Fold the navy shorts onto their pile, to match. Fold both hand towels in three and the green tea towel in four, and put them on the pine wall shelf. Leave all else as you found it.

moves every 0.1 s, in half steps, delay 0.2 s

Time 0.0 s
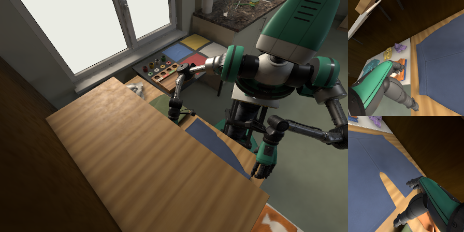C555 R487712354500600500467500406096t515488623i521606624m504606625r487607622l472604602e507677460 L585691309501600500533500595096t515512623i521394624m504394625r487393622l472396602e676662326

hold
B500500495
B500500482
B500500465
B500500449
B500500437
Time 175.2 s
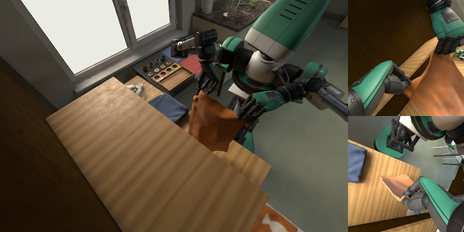C555 R520628367455574450578560518000t515541625i521549625m505550625r488547622l472549610e500625447 L556626333448584484580555524000t512452622i521455624m505447627r488453622l472451609e672636317

hold
hold
hold
hold
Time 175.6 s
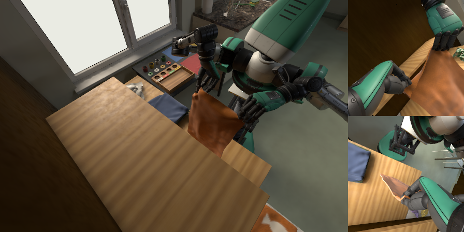C555 R519626367455574451577560521000t515541625i521548625m505550625r488547622l472549610e501622445 L556626333448584484580554524000t512452622i521455624m505447627r488453622l472451609e672636317

hold
hold
hold
hold
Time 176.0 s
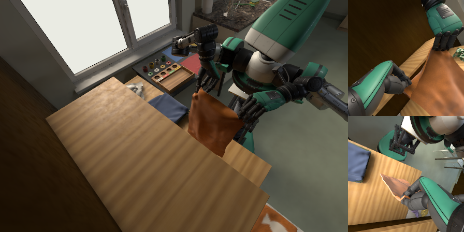C555 R519626367455574451577561521000t515541625i521548625m505550625r488547622l472549610e501622445 L556626333448584484580554524000t512452622i521455624m505447627r488453622l472451609e672636317

hold
hold
hold
hold
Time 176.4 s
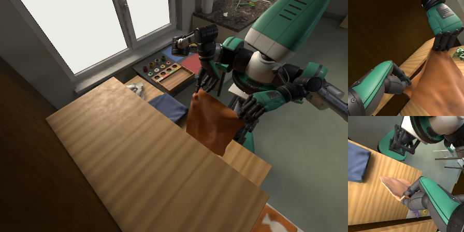C555 R519626367455574451577561521000t515541625i521548625m505550625r488547622l472549610e501622445 L556626333448584484580554524000t512452622i521455624m505447627r488453622l472451609e672636317

hold
hold
hold
hold
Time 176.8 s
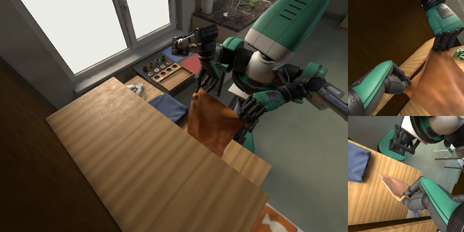C555 R519626367455574451577561521000t515541625i521548625m505550625r488547622l472549610e501622445 L556626333448584484580554524000t512452622i521455624m505447627r488453622l472451609e672636317

hold
hold
hold
hold
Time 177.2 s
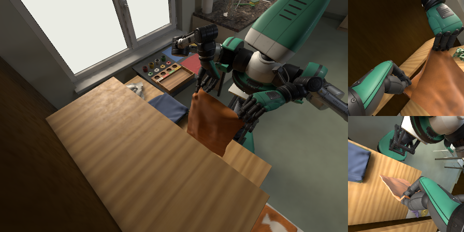C555 R519626367455574451577561521000t515541625i521548625m505550625r488547622l472549610e501622445 L556626333448584484580554524000t512452622i521455624m505447627r488453622l472451609e672636317

hold
hold
hold
hold
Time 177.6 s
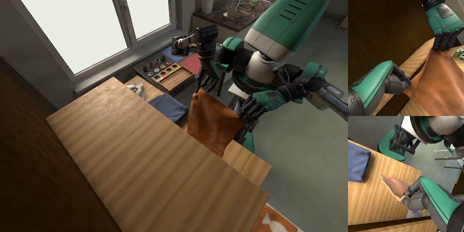C555 R519626367455574451577561521000t515541625i521548625m505550625r488547622l472549610e501622445 L556626333448584484580554524000t512452622i521455624m505447627r488453622l472451609e672636317

hold
hold
hold
hold
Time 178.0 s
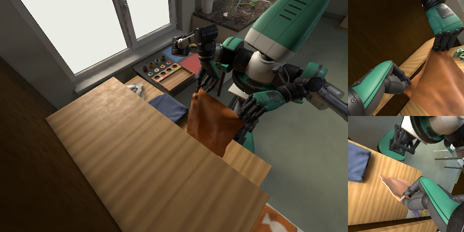C555 R519626367455574451577561521000t515541625i521548625m505550625r488547622l472549610e501622445 L556626333448584484580554524000t512452622i521455624m505447627r488453622l472451609e672636317

hold
hold
hold
hold
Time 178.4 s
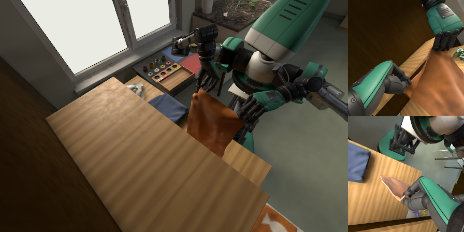C555 R519626367455574451577561521000t515541625i521548625m505550625r488547622l472549610e501622445 L556626333448584484580554524000t512452622i521455624m505447627r488453622l472451609e672636317

hold
hold
hold
hold
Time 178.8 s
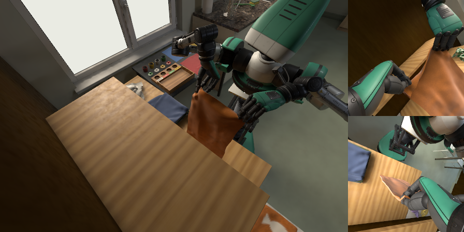C555 R519626367455574451577561521000t515541625i521548625m505550625r488547622l472549610e501622445 L556626333448584484580554524000t512452622i521455624m505447627r488453622l472451609e672636317

hold
hold
hold
hold
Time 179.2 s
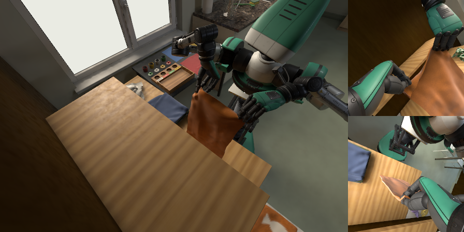C555 R519626367455574451577561521000t515541625i521548625m505550625r488547622l472549610e501622445 L556626333448584484580554524000t512452622i521455624m505447627r488453622l472451609e672636317

hold
R507500505 L507500505499498497500
R513500511e501490515 L513502511500498494500
R521500518e502484524 L521502518504500491500
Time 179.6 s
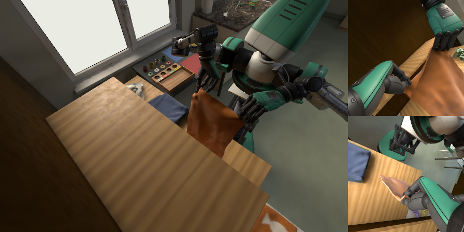C555 R520626368455574451577561521000t515541625i521548625m505550625r488547622l472549610e501622446 L557626333449584484581554525000t512452622i521455624m505447627r488453622l472451609e672636317

R527498525e502484522 L526502522504500489500
R534498530 L533504527503500486500
R537498531 L536506530504500484500
R539500532 L537506533504500482500
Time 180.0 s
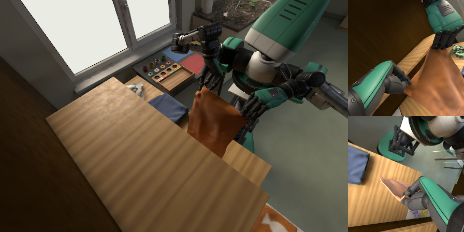C555 R525626372455574451577561520000t515541625i521548625m505550625r488547622l472549610e501620450 L562627337455588486584547526000t512452622i521455624m505447627r488453622l472451609e673634317

R539500534502500501500 L537504533506500483500
R539500534 L539506534506500483500
R541500534 L539506532504500482500
R541500534 L537506531504500482500t509464476
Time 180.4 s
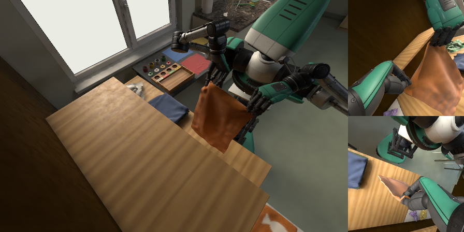C555 R533626378454574451576561521000t515541625i521548625m505550625r488547622l472549610e501619452 L570629344465593489589537528000t512452622i521455624m505447627r488453622l472451609e674632318

R539500534 L537506533504500482500e505482504
R537498533 L537506533504500482500
R537498531500500500500e503488514 L537506531504500482500
R536500529 L534506530506500485500
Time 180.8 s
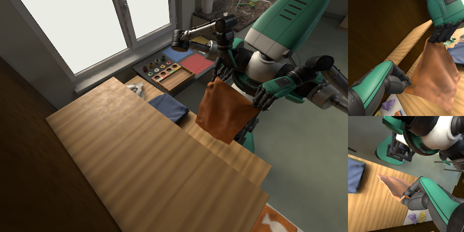C555 R541626385454574451576561521000t515541625i521548625m505550625r488547622l472549610e501619454 L578630350476597492592525529000t512452622i521455624m505447627r488453622l472451609e675629319

R531500526 L529504526505500487500
R525500520 L523504519504500489500
R516498515 L517502513503500493500
R508500507 L508502507
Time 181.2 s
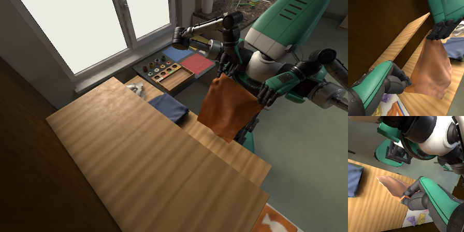C555 R548626391454574451576561521000t515541625i521548625m505550625r487547622l472549610e502617456 L585631356486599495594515530000t512452622i521455624m505447627r488453622l472451609e675627319

L503500503501500498500
L500500500
hold
hold
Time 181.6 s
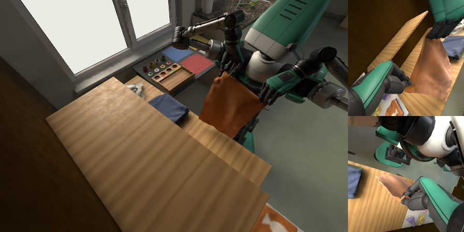C555 R548626391454574451577561521000t515541625i521548625m505550625r487547622l472549610e502616456 L585632357487599496594514530000t512452622i521455624m505447627r488453622l472451609e674626319

hold
hold
hold
R500506500 L500506500
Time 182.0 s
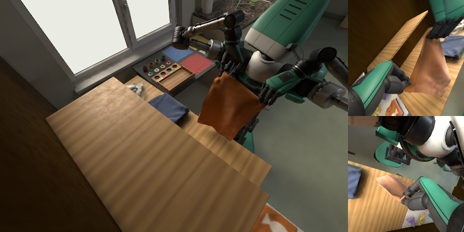C555 R548626391454574451577561521000t515541625i521548625m505550625r487547622l472549610e502617456 L585632357487599496594514530000t512452622i521455624m505447627r488453622l472451609e674626319

R499512497 L500512500
R498522495 L498520499
R495526492 L495524496
R490528488 L493526491499500502500
